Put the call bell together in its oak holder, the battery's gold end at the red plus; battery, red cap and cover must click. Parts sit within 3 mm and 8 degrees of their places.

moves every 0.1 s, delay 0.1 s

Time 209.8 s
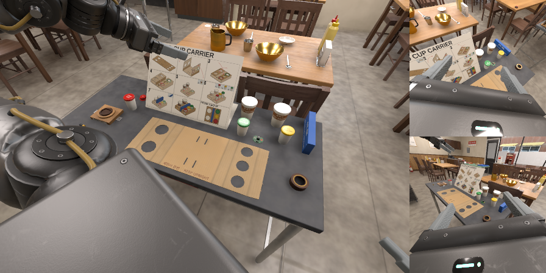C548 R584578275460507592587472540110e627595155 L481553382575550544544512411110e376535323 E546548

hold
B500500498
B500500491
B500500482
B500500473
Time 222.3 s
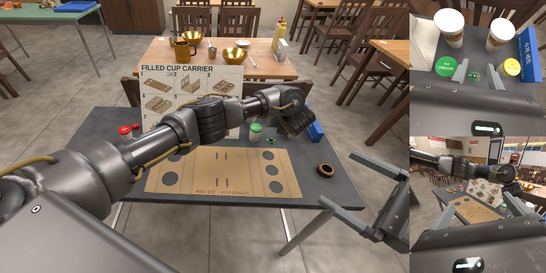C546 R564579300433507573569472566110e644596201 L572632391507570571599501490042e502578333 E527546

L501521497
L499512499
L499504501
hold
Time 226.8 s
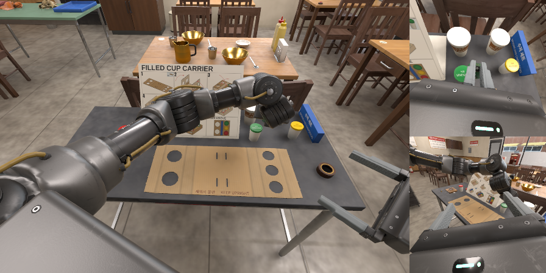C546 R564579300432507573569472566110e644596200 L559617392524565572595500469011e482576346 E527546

L445482507504512498500
L444488506504510498500
L443492504503508498500
L442495502503507499500
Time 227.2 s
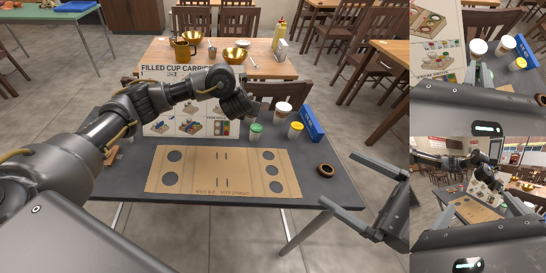C546 R564579300432507573569472566110e644596200 L538610395536560572589500455011e454577353 E527546

L440496502503505499500
L440498500502504499500
L441499499502503498500
L441500498
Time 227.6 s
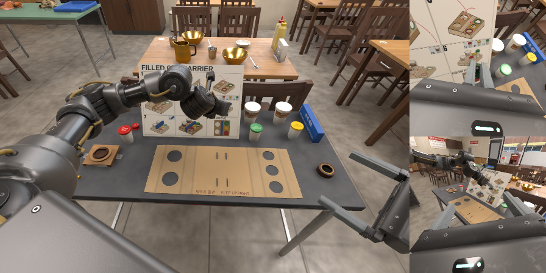C546 R564579300432507573569472566110e644596200 L512608395542556571586500449011e418577350 E527546

L440501497501500499500
L442502495501499500500
L442503494500498500500
L442504493500496500500
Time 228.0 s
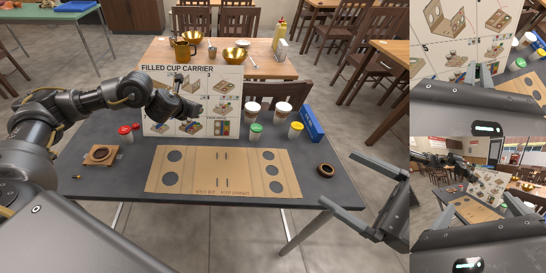C546 R564579300432507573569472566110e644596200 L491609394542555572586500449011e399575343 E527546

L441505492499495500500
L443505491499495500500
L442506491498494501500
L443507490498493501500
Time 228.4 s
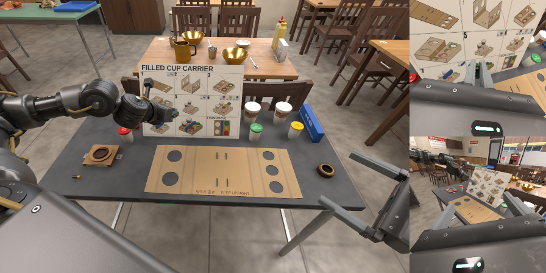C546 R564579300432507573569472566110e645596200 L468611391537556574589500455011e379569329 E527546

L442508488497492501500
L443509486497491501500
L444509486497491502500
L445511485496491502500
